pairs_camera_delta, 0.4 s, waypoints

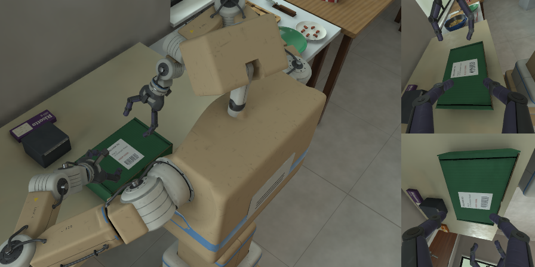R -210 -34 1502, -50 69 52, 67 69 -28, 83, tips 0 -51 146, 0 49 146. L -278 89 1400, 27 -13 96, 74 66 -12, 56, tips 0 37 146, 0 -36 146. Base. Camera 1310, 7 -66 -75

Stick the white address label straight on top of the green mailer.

done
